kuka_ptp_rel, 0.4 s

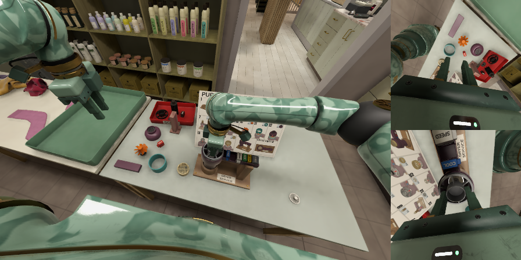R joints 87 13 -97 102 111 -100 31, 388 0 198, 0 0 -100, -100 2 0, 42. L joints 104 79 -83 127 147 -128 23, 342 351 369, 0 -1 -100, 95 32 0, 28. Torso joints 392. Base. Head 12 52. Camera 122 16 641, 60 13 -79, 21 -98 0

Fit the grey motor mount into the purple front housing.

R: PTP_REL {A1 -1.47, A2 -0.09, A3 0.85, A4 -0.87, A5 -0.30, A6 -1.08, A7 -0.41}
R: GRIP(32.4)
L: PTP_REL {A1 -0.28, A2 -0.09, A3 -0.08, A4 -0.04, A5 -0.42, A6 0.32, A7 -0.21}
SET_torso({t1 1.4})
